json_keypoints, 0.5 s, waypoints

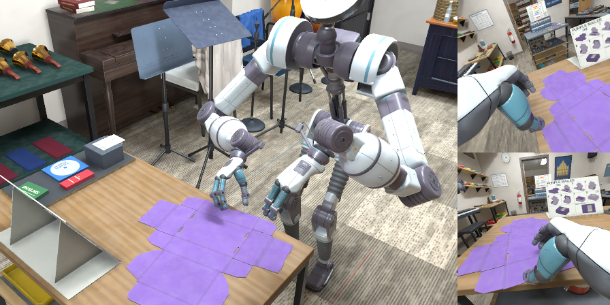R 668 -8 856, 36 56 -75, 93 -31 21, 72, tips 22 11 153, 30 104 155, 6 104 154. L 794 243 1048, 9 -25 -96, -100 -3 -8, 72, tips 22 -12 153, 30 -104 155, 6 -104 154. Base. Camera 1692 750 1841, -68 -52 -52, -62 78 2
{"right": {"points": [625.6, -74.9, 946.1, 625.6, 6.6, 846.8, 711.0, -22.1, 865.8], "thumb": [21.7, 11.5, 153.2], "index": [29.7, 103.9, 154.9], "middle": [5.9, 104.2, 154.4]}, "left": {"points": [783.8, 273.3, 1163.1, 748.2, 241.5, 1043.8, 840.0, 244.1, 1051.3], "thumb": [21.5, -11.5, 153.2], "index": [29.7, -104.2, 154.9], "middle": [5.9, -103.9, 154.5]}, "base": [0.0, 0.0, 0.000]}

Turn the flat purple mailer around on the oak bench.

{"right": {"points": [624.8, -74.5, 926.4, 637.0, 3.7, 830.1, 699.6, -17.7, 844.4], "thumb": [21.6, 23.0, 153.2], "index": [29.7, 90.5, 154.9], "middle": [5.9, 90.4, 154.5]}, "left": {"points": [831.8, 194.8, 1087.3, 818.2, 140.8, 975.6, 885.6, 146.0, 985.8], "thumb": [21.5, -23.0, 153.2], "index": [29.7, -90.4, 154.9], "middle": [6.0, -91.0, 154.5]}, "base": [0.1, 0.0, 0.000]}
